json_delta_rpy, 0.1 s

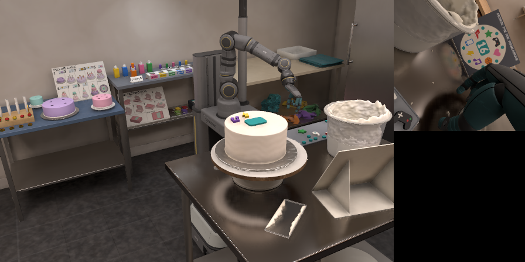R 426 147 207, 1 -20 -98, 100 7 0, 29, tips 13 10 104, 12 68 105, 5 37 62. Base. Camera 1787 -978 895, -83 37 -42, 43 90 -4

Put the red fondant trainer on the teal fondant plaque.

{"arm": {"position": {"x": 0.5, "y": 24.0, "z": -13.0}, "rotation": {"roll": -0.1, "pitch": -0.1, "yaw": 0.7}, "grip": 0.37}}
